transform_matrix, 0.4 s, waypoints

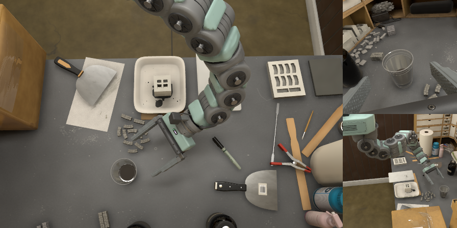R 633 95 131, 43 -75 -50, -87 -50 0, 110. Camera 746 178 981, -27 -1 -96, 1 100 -1
matrix: 0.251 -0.866 0.432 0.633 -0.433 -0.500 -0.750 0.095 0.866 0.001 -0.500 0.131; gripper: 0.110

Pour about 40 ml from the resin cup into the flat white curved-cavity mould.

matrix: 0.251 -0.867 0.431 0.655 -0.435 -0.499 -0.750 0.058 0.865 0.001 -0.502 0.083; gripper: 0.103
